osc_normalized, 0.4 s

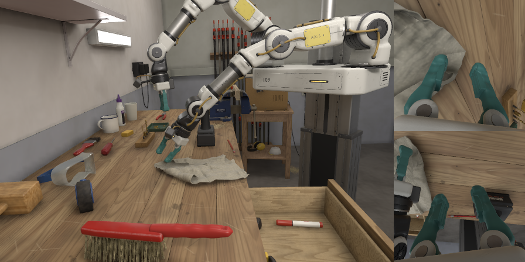R 465 -347 1063, -4 6 -100, -39 -92 -4, 30. L 549 -246 922, 44 -40 -80, 9 -87 49, 30. Camera 1056 519 1238, -63 -73 -25, -75 66 -5

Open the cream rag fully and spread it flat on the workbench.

[0.225, 0.129, -0.201, 0.076, 0.073, -0.534, 0.16, 0.010, 0.369, 0.206, 0.401, 0.149, -0.409, 0.17]
